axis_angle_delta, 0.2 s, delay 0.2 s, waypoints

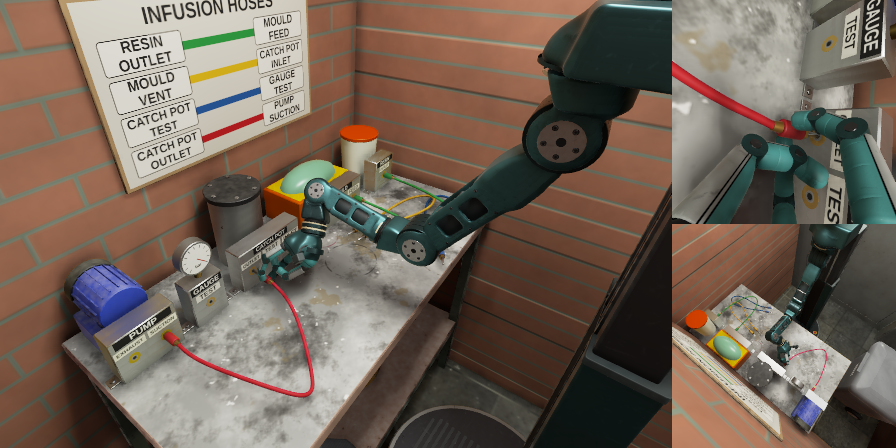R 559 213 49, 40 64 -66, 91 -19 37, 25, tips 0 30 107, 15 9 150, -14 8 149. Base. Camera -16 649 705, 53 -63 -57, -77 -64 0

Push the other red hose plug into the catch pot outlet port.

position: 1.8 0.1 0.0; rotation: -0.10 -0.54 -0.83 0.1; gripper: 1.1; thumb: 0.0 0.0 -0.1; index: -1.3 -0.7 -0.7; middle: 1.2 -0.6 -0.7
base: 0.0 0.0 -0.1
